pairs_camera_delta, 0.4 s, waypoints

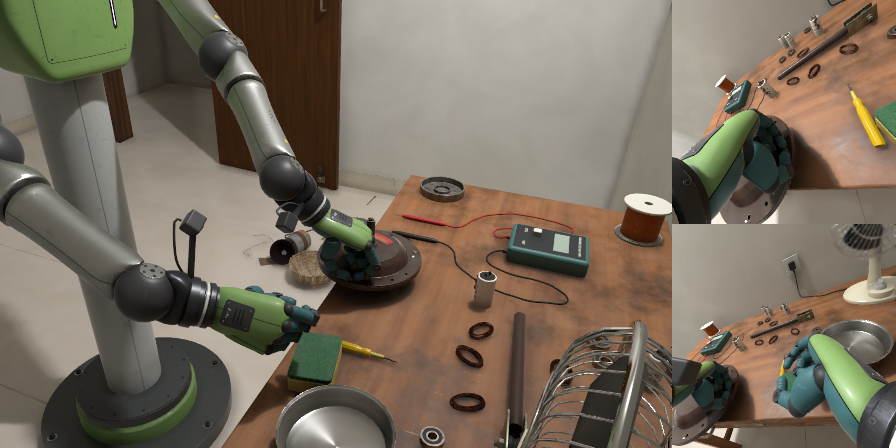R -49 122 783, 52 10 84, 80 29 -53, 5, tips 18 33 107, 18 61 108, 6 44 74, -10 40 66, -22 39 59. L 31 99 942, 8 87 49, -99 4 9, 0, tips 17 -34 106, 19 -55 108, 6 -43 74, -10 -40 66, -21 -39 60. Camera 1318, 1 -87 -50

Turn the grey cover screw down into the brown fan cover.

R: position x=+0 y=+0 z=+0 grip=+1 thumb thumb_x=+0 thumb_y=-1 thumb_z=+0 index index_x=+0 index_y=+0 index_z=+0 middle middle_x=+0 middle_y=+0 middle_z=+0 ring ring_x=+0 ring_y=+0 ring_z=+0 little little_x=+0 little_y=+0 little_z=+0 | L: position x=+0 y=-1 z=+0 rotation rx=+0.0 ry=+3.0 rz=+1.7 thumb thumb_x=+1 thumb_y=-5 thumb_z=-2 index index_x=+1 index_y=+5 index_z=-2 middle middle_x=+0 middle_y=+0 middle_z=-5 ring ring_x=+0 ring_y=+0 ring_z=-5 little little_x=+0 little_y=-1 little_z=-4
